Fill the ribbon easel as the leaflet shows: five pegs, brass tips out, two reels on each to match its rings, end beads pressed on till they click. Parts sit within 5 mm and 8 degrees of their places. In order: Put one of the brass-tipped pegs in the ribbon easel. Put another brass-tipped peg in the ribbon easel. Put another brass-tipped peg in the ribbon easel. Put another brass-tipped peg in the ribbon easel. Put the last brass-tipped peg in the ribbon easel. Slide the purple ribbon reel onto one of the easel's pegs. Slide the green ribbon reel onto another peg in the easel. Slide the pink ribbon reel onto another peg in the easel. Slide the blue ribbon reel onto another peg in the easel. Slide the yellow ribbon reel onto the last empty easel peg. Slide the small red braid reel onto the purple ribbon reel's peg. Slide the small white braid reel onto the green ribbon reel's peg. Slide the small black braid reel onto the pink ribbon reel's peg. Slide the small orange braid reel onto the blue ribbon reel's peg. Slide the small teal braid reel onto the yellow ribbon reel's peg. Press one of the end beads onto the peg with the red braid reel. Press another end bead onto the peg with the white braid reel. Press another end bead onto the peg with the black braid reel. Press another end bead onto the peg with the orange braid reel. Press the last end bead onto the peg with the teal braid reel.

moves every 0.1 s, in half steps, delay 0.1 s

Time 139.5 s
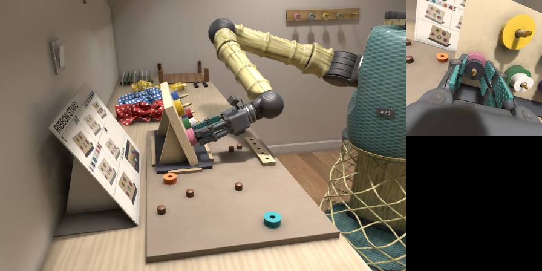C522 R495590483407534486485499599037e518525597

hold
hold
R502500499500500500518
hold
hold
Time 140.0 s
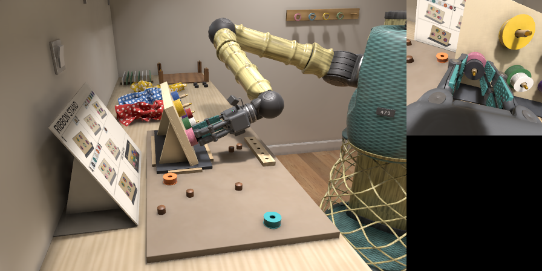C522 R495591483407534486485499599055e518525598

hold
R510496501
R525490504500502500500
R537486499495508496500
R536486486490516487500
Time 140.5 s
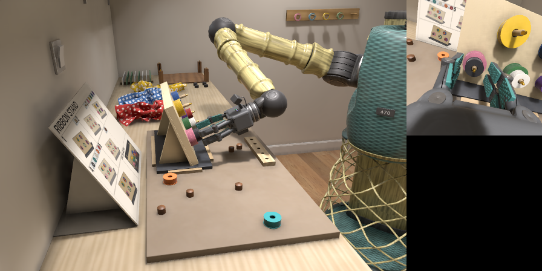C522 R499589483407535487486500599055e519525597

R532490472487522482500
R524494462485526479500
R518498457484528477500
R511498456485530479500e499510443
R505502457485528479500
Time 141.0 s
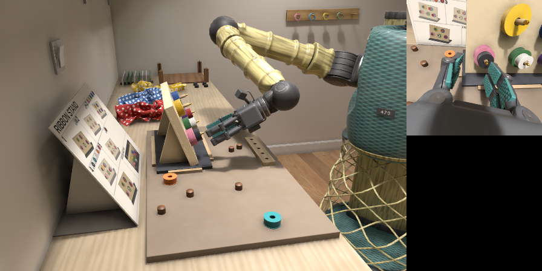C522 R506588474415552503512515598055e519524581

R499502459482528478500
R493500460482526478500
R489502462485526479500
R485504463483526480500
R480506466482528478500
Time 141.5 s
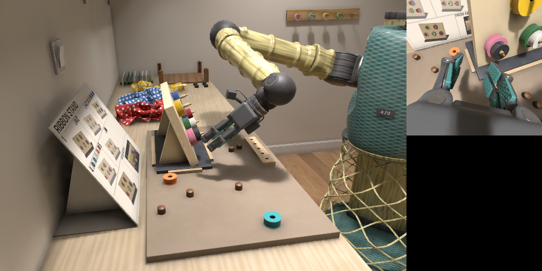C522 R503589463429569514541524588055e519527570

R477504469482528478500e497524479
R475504473485526479500
R472508477485526479500
R469506479483526480500
R465506481482526478500
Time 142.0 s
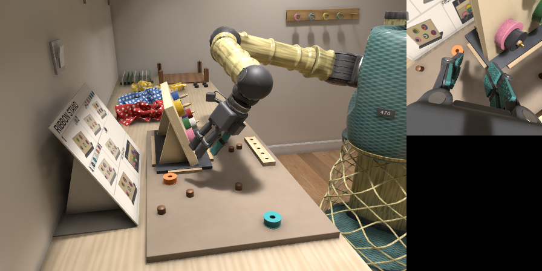C522 R496590456450585519567524570055e519532564

R465506484482528478500e495526496
R464508486483528480500
R462510487483526480500
R462510490483526480500
R461510493483526480500
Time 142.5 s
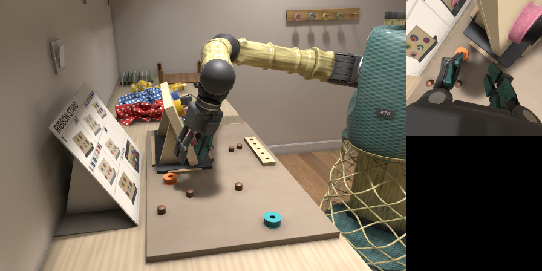C522 R486593452474595514587517546055e518538562

R459512494483528480500e496526500
R457514498482528478500e493534500
R458516499483526480500
R463518501485522483500
R475518501490518487500
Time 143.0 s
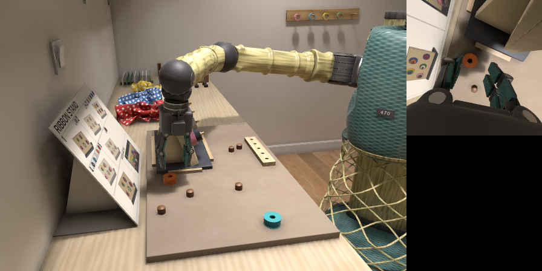C522 R475597451495600504598504522055e517546562

R485516502492512491500
R494510501495506496500
hold
hold
hold
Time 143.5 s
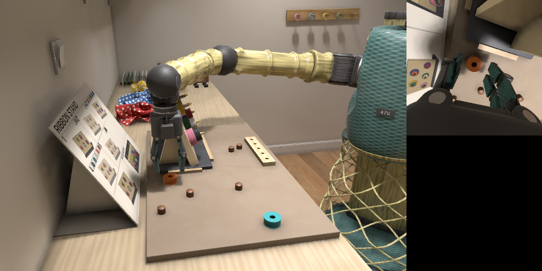C522 R472599451500600500599500516055e516548563

hold
hold
Re503474498
Re507454496
Re510450497
Re511454498
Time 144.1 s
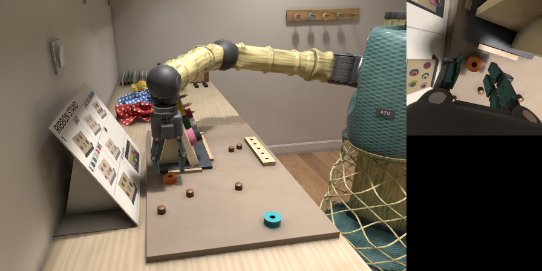C522 R472599451500600500599500516055e518540562

Re511452491
Re514452492
Re514454492
Re514456489
R500498500e517454485
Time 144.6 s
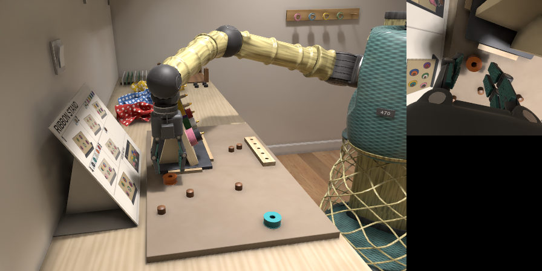C522 R472599451500600500599500516055e521528560

Re517458485
hold
Re505488497
hold
hold
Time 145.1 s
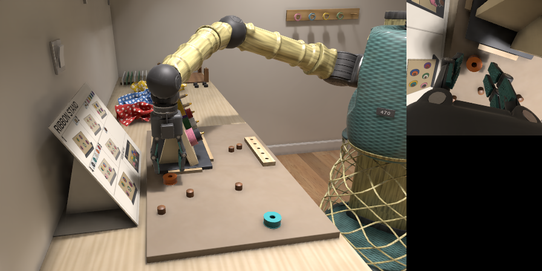C522 R472599451500600500599500516055e524522558

R502516499
R502532499
R502538499
R500532500
R503522501
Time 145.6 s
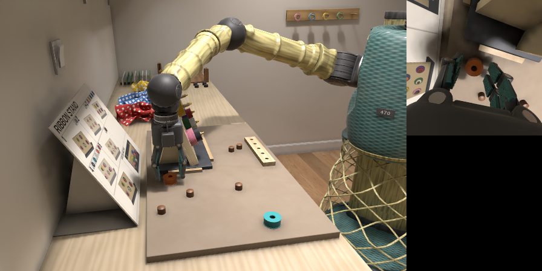C522 R472606451500600500599500516055e523524557

R502516499
R500508500
hold
hold
hold
hold
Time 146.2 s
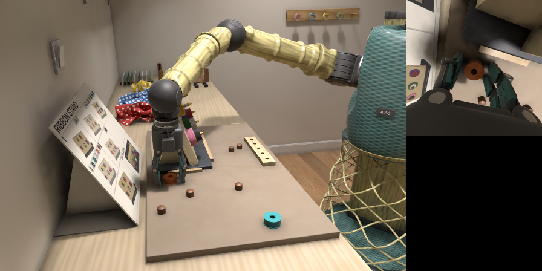C522 R472609451500600500599500516055e523525557

R502500499500500500460
R502498499500500500460
R502498499500500500460
R500500500500500500490
R501498502500500500490
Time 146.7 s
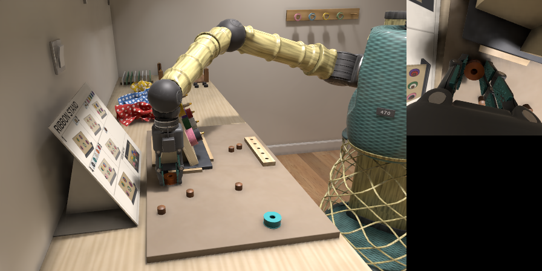C522 R473609451500600500599500516036e523525557

R505486501501498502490e500496504
R512470500503496505500e503486505
R528456504506488510500
R546448507511480514500
R559446514516476519500
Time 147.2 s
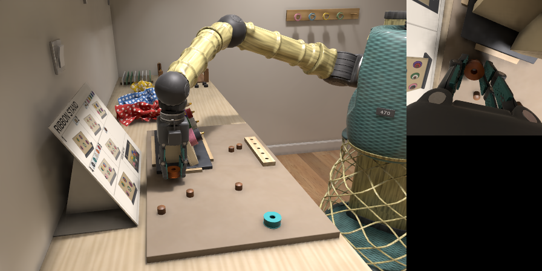C522 R478601452493600504597506525036e525518559

R562446519517474520500e523438515
R561450524518474522500e523442519
R557454529517474520500e524444521
R554456533517472520500e525444522
R552456537518472522500e527444521
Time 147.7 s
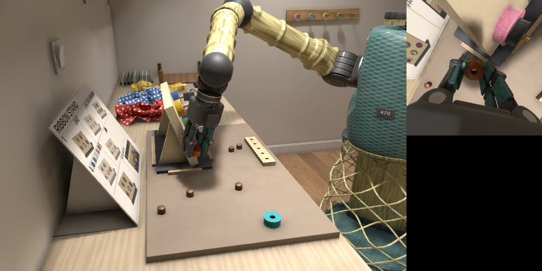C522 R494588459470594514585519549036e531502565

R547458540518472522500e526448524
R542460543519472521500e525452527
R535462547519474521500e524456532
R532464551518474522500e522458538
R528466555518474522500e521460543
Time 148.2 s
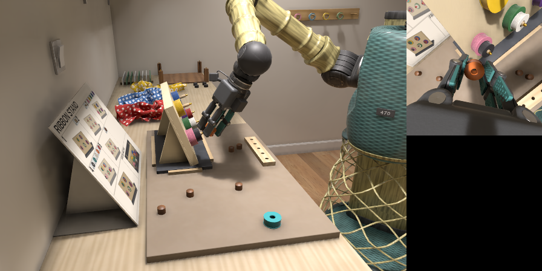C522 R504578472447583517564526573036e537489574

R520470558518474522500
R512472560517474520500
R509474562517474520500
R505476564518472522500e513482562
R499478566518472522500
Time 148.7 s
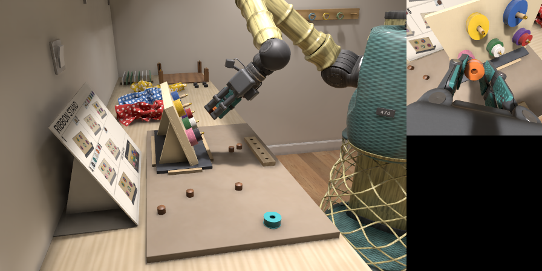C522 R508571488428568512537523590036e542481589

R491482568518474522500
R485482569516474523500
R481484570516474523500e509504585
R476488573517474520500e507514594
R468492572518474522500e505522599
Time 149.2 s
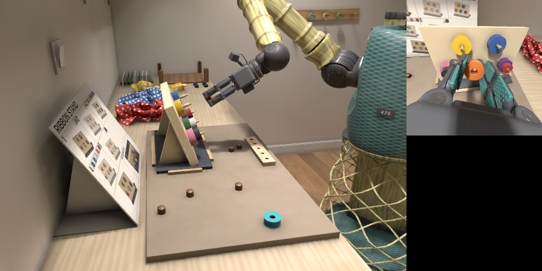C522 R503566507414550500509514599036e545481612

R464492572516474523500
R462496565514476520500
R460500554513480518500
R466502536510486513500
R474504520507492508500
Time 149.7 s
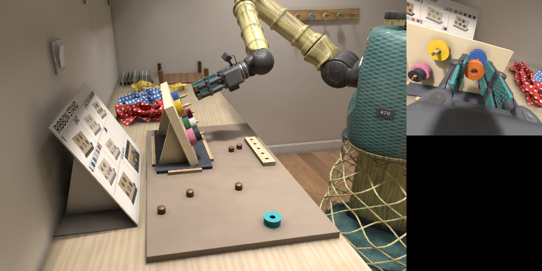C522 R493566523408536487486501599036e547489636

R488502507502496503500
hold
hold
hold
hold
hold
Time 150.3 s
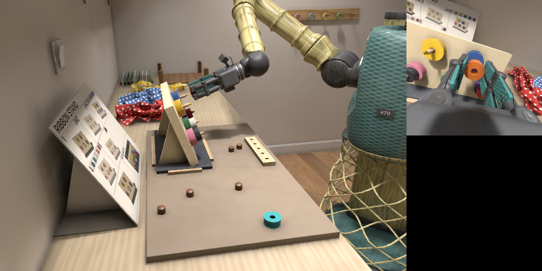C522 R491566524407535485484500599036e547490638

R495504499501500502500
R491510496
R488510495
R485508498
R480508498
R475508496
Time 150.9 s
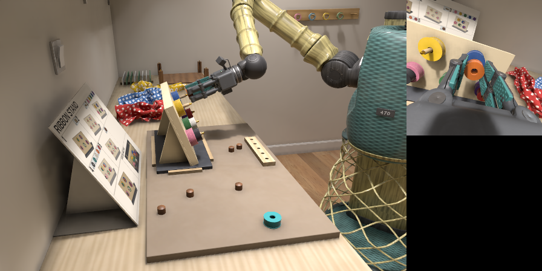C522 R488569523407534486485499599036e545491636

R475508494
R479506496
R486504496
R492502498
R497500499
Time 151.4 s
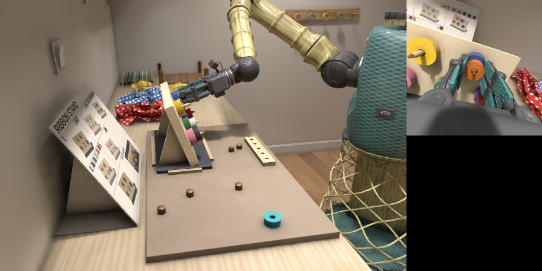C522 R482571522407534486485500599036e544493635

R500500500
hold
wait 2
R500500500500500500519
hold
hold
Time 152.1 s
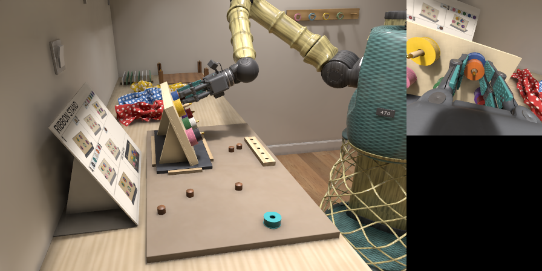C522 R482571522407534486485499599042e544493635

hold
R510494501
R527488503
R543488486501500495500
R554494458502500487500
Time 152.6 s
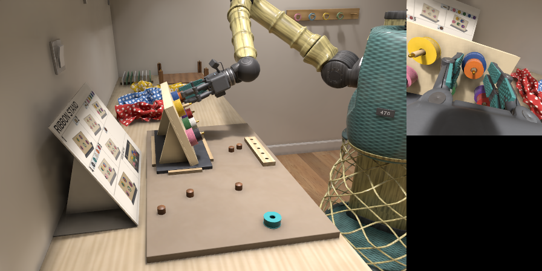C522 R485570523407534486485500599055e545491635

R554504431503500482500
R551510414503500477500
R547514407504500475500
R543516405505500474500e496474403
R542516403504500472500e495482405
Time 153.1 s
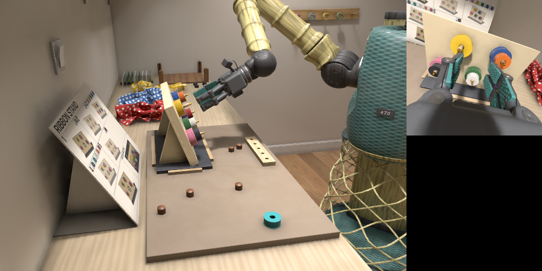C522 R498571505414549487485500599055e545482616

R540518402503500470500e495488410
R538516403503498470500e496492411
R537518401503498470500e496500414
R535518402503498470500e494508415
R535520402503500470500e492514416
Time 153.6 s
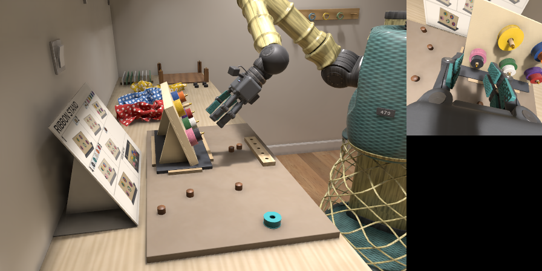C522 R510576476432573490485499599055e544479585

R535520402503500470500e491520417
R534522403504498467500e489528418
R531522403504498467500e487534419
R531522403503500470500e488540417
R531524403502500471500e491544417
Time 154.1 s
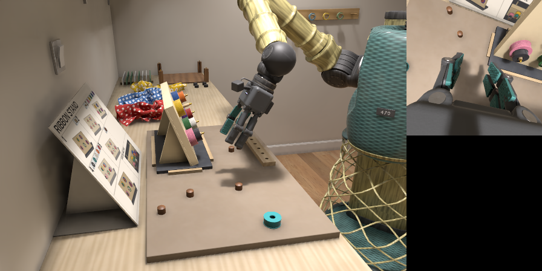C522 R518581452453588494485499599055e542485566

R531524403502500471500e492548416
R531524403504500472500e496554414
R529528404503500473500e497558413
R530530406503500473500e502562413
R530532406502500476500e508562412
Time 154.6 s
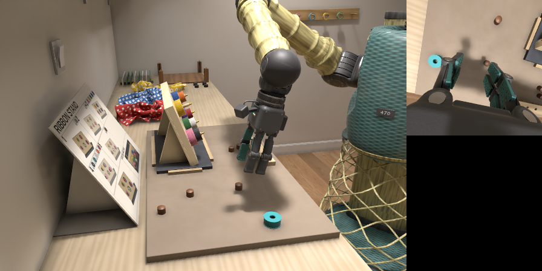C522 R528589423481598498485499599055e541501537

R529534411501500478500e511564417
R526534422500500481500e512560426
R516530444501500486500e510550446
R510526466499500491500
R504518484500500496500
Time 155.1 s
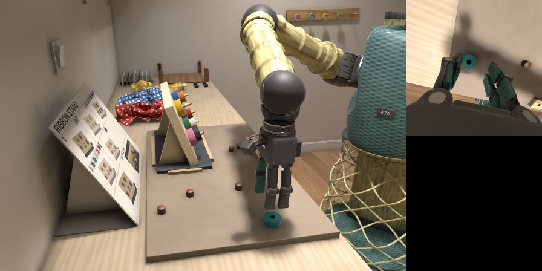C522 R534597404498600500485499599055e544514521

hold
hold
hold
hold
R499516498
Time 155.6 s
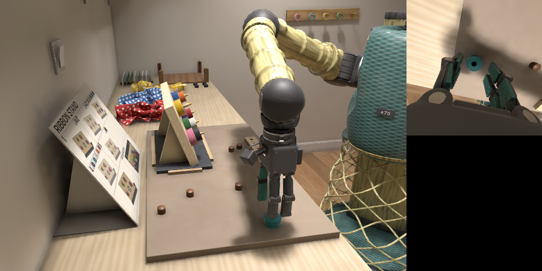C522 R535599402500600500485500599055e544517518

R499532498
R500538500
R500534500
R501526502e493516500
R500518500
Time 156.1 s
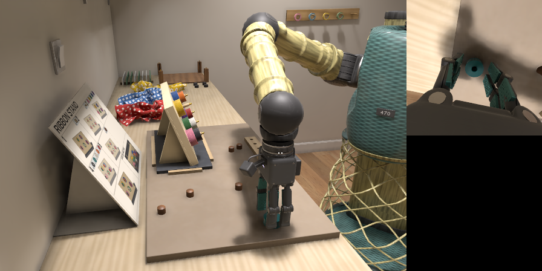C522 R535607401500600500485500599055e544520517

hold
hold
R501500502
hold
R500500500
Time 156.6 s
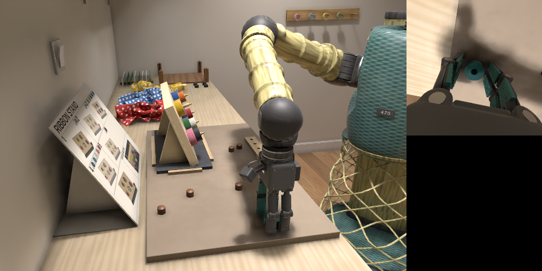C522 R534609402500600500485500599055e543521517

hold
hold
R502498499
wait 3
R500500500500498500460
R500500500500498500460
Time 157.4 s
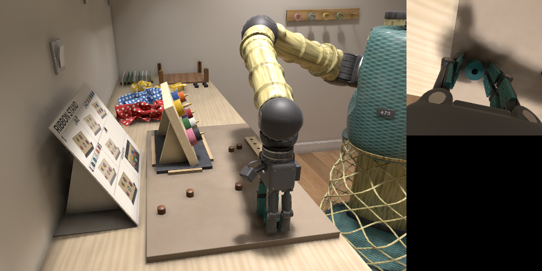C522 R535608401500600500485500599055e543521517

R500500500500500500460
R501500502500502500461
hold
hold
R500492500
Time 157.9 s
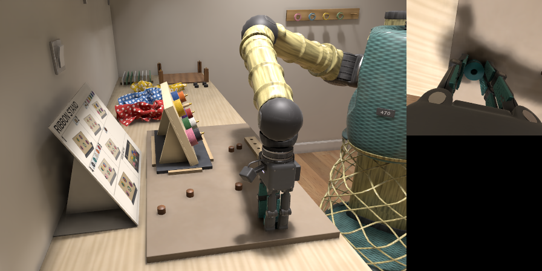C522 R535609402500600500485500599038e543521517

R499478503499500503500
R495464519498500508500
R488454542498498515500
R479450563496500521500e491434563
R476448577496500525500e492428577
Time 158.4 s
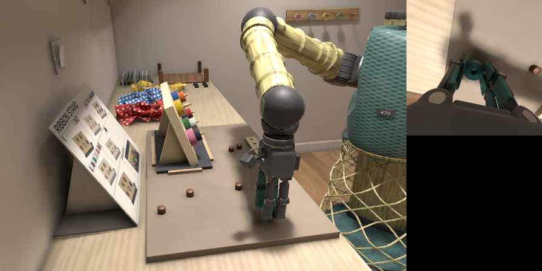C522 R533601408492600498484500599038e543510526

R474450585497500530500e498424580
R471452589496500533500e506422580
R471456589496500533500e512426579
R470458590497500534500e514432575
R468460591497500534500e518436573
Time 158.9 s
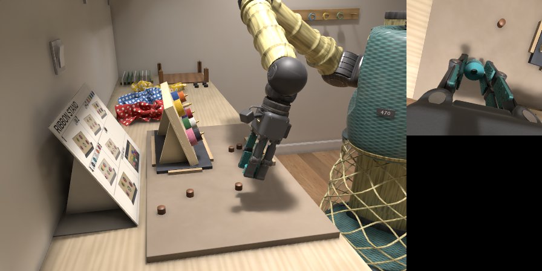C522 R526590429467594494484501599037e543493544

R470460590497500534500e523438570
R471462592495502535500e525444569
R469464593496502537500e524450567
R466466592496502537500e523458566
R465466590496502537500e520464565
